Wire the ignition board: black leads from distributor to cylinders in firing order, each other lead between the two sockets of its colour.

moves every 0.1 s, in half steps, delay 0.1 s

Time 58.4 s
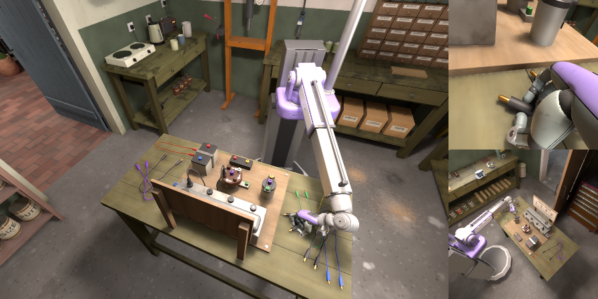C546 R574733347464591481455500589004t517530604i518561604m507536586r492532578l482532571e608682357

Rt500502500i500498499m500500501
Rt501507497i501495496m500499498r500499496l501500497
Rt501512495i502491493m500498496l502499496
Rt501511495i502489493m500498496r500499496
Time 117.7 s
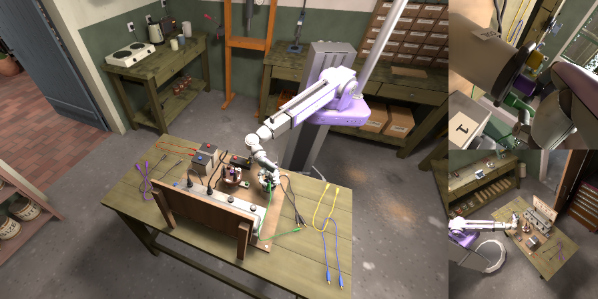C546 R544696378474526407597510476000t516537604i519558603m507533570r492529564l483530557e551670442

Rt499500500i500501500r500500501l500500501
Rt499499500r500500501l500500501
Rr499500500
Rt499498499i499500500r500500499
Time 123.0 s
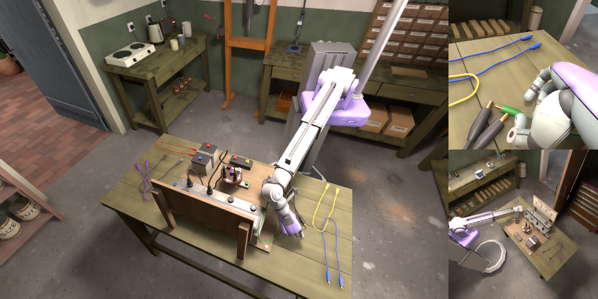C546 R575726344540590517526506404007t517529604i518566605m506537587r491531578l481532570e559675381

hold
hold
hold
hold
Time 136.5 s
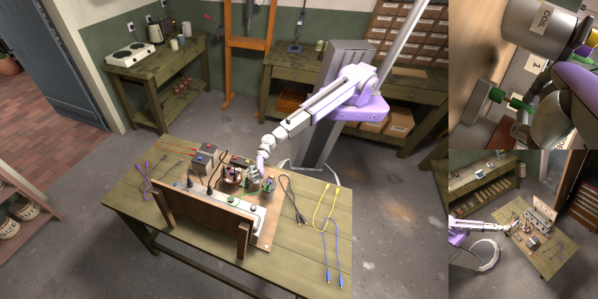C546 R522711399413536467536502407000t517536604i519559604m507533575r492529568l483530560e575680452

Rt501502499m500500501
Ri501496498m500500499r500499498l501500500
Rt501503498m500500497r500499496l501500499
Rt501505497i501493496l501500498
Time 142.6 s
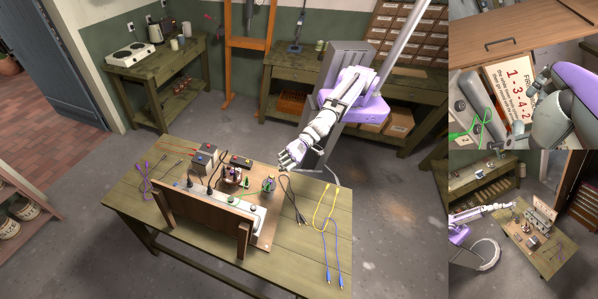C546 R550664376428569489471456415020t517521605i517575605m506536586r492531578l482532570e608640425

B516495500
hold
hold
hold
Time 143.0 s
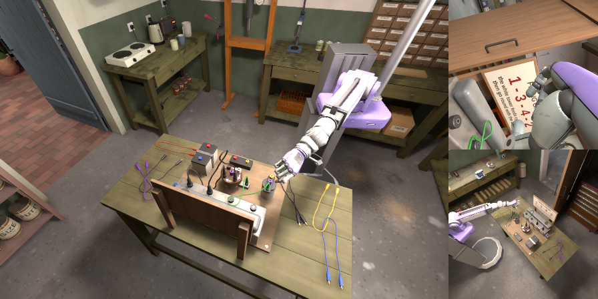C546 R546665367428569490470456415020t517521605i517575605m506536586r492531578l482532570e604640418

hold
hold
hold
hold
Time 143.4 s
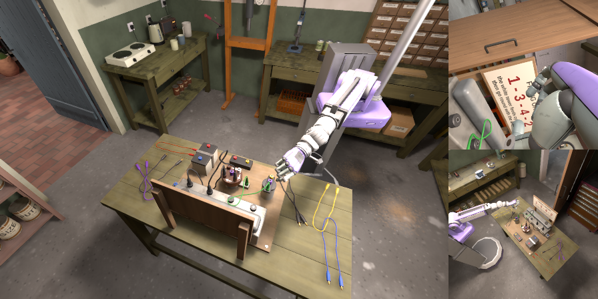C546 R546665368428569490470456415020t517521605i517575605m506536586r492531578l482532570e604640418

R502500499496504495500t500502499i500498500
R503502497492510490500t500505499i500495500
R507504495486518486500
R511506494483522483500t501504500i501495500
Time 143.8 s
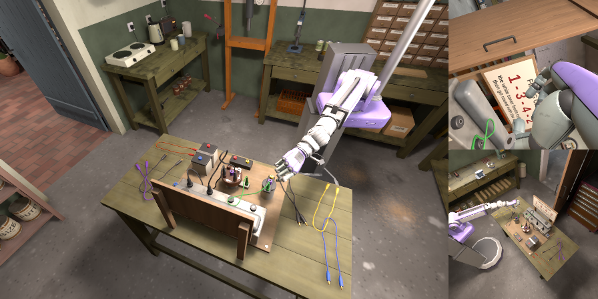C546 R547665367431572490464454419016t517524604i517572605m506536586r492531578l482532570e605640417

R516510486481524481500i501495500
R524516477478526480500t500502500
R534524465480526479500t500502500
R544530455480524479500t500500499i500498499
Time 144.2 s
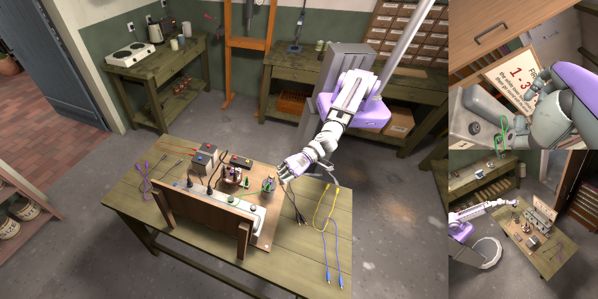C546 R551669363441580491443450435010t517527604i518567605m506536586r492531578l482532570e609641410

R553536445480524479500t500503498i500495498m500499498r500500497l501500499
R559540439480526479500t500501500i499500500m500500501r500500499l500500501
R562546436480526479500i500502501m500500501l500500501
R563548433480524479500t500500501r500500501
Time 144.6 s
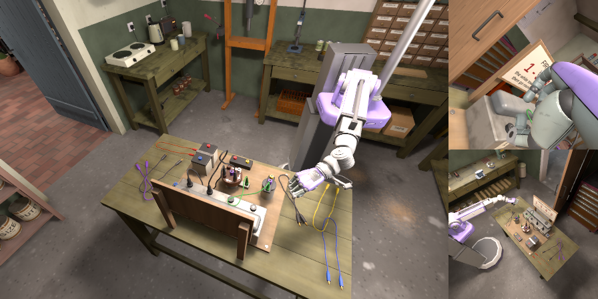C546 R564678351451587489425452455006t517529604i518565605m506536586r492531577l482532570e617645397

R563548433479522478500i500501500
R563552431481522477500
R559554433481522477500
R560554434481522475500
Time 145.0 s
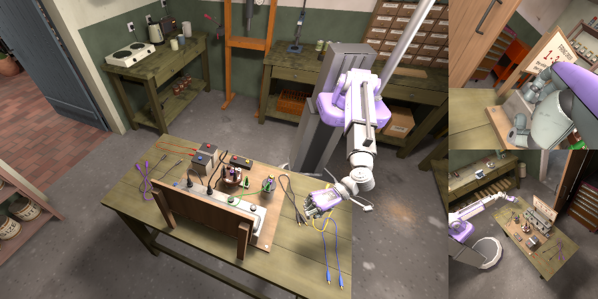C546 R578689335463591483412460476007t517529604i518566605m506536587r492531578l482532570e627652380

R560556434482522474500
R558554435483522476500
R553554439481522477500
R552556442479522478500
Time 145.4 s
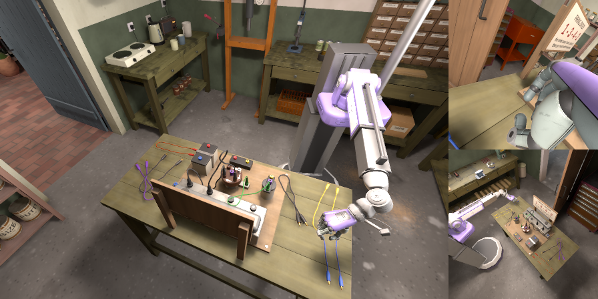C546 R591702321476594475403474497007t517529604i518566605m506536587r492531578l482532570e635658364

R547554445479522478500
R545554448479524478500
R542556451480524479500
R539558454483520481500
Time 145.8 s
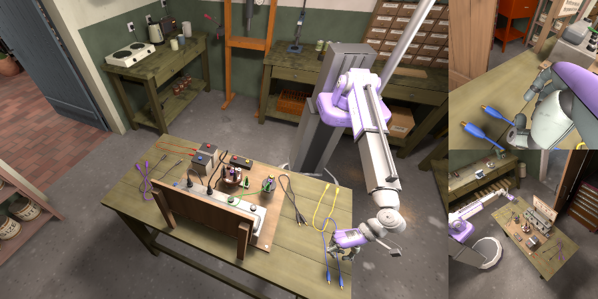C546 R602715308485592464402491517007t517529604i518566605m506536587r492531578l482532570e641667350

R524558472489514487500
R509550490
R502528499
hold
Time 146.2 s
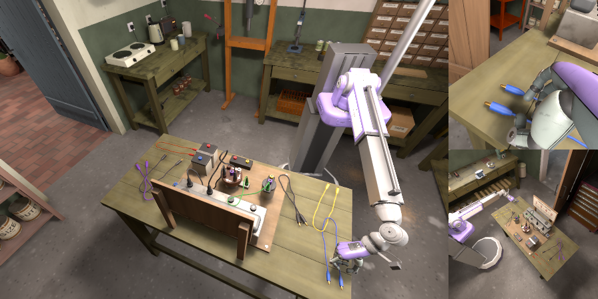C546 R606727302488591459404500526007t517529604i518566605m506536587r492531578l482532570e644676343

hold
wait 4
R498496501
hold
hold
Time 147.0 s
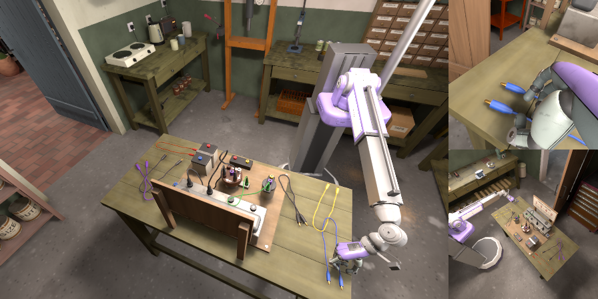C546 R606727302489591459403500526007t517529604i518566605m506536587r492531578l482532570e644677343

hold
R496506482497500499500
R492516465
R490528465498500501500
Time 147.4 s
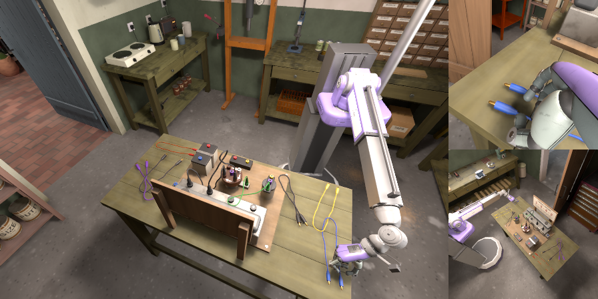C546 R606728299489590458403500526007t517529604i518566605m506536587r492531578l482532570e644678341

R491534475
R496522489
R499506498
Rt500501500i500499500
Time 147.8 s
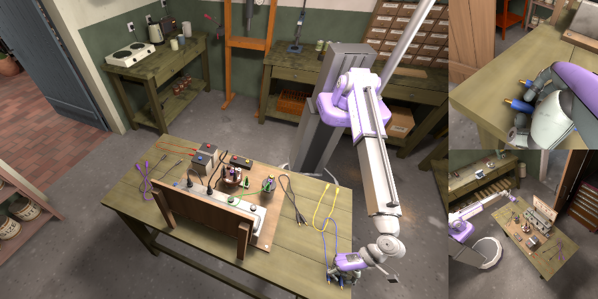C546 R604733294489590458403500526007t517530604i518566604m506536587r492531578l482532570e642683336

Rt500505500i500496500
hold
Ri500496500
Ri501496500
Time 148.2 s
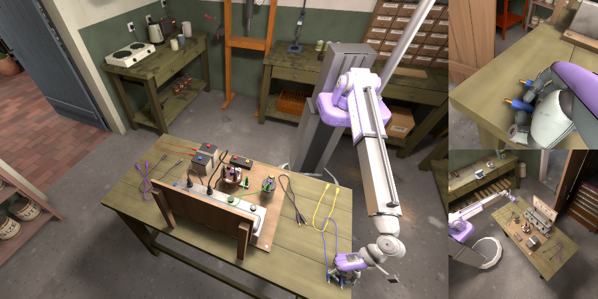C546 R604733294489590458403500526001t518533604i518562604m506536587r492531578l482532570e642683335

Ri501496499
Ri500500501
Rt500500499i500499499m500500499r500500499l501500500
Rt500502499i500496498m500499496r500499496l501500497
